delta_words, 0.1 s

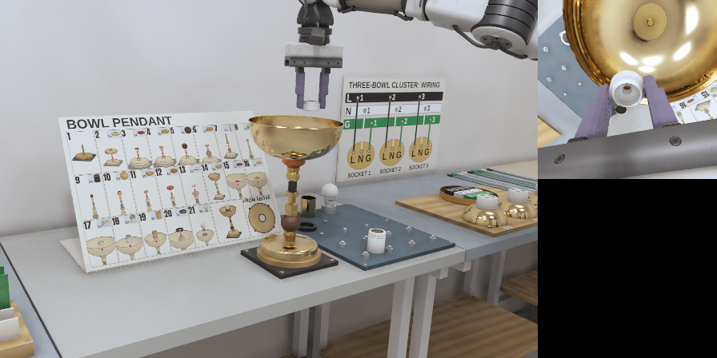R 93 105 1132, 1 100 0, -98 1 -21, 36. Base. Camera 425, 1 23 97, 100 -4 0

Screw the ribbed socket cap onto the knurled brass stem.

R left 26 down 7 near 44 ccw 3 close 35 B500500500
